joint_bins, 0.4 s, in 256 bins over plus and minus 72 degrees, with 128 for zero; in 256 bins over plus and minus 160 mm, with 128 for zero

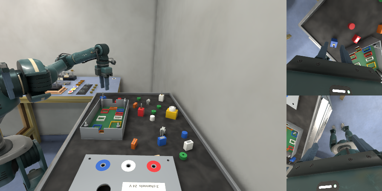R joints 127 7 -81 97 -52 97 -85, 284 51 1300, 0 0 -100, 0 -100 0, 110. L joints 87 143 -65 123 -76 107 -109, 78 534 1177, 0 1 -100, 100 -3 0, 38. Torso joints 494. Base. Camera 799 80 1457, -63 69 -37, 73 68 3

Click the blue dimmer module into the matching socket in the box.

128 128 128 128 128 128 128 255 129 130 126 133 129 126 132 89 128 128 128 128
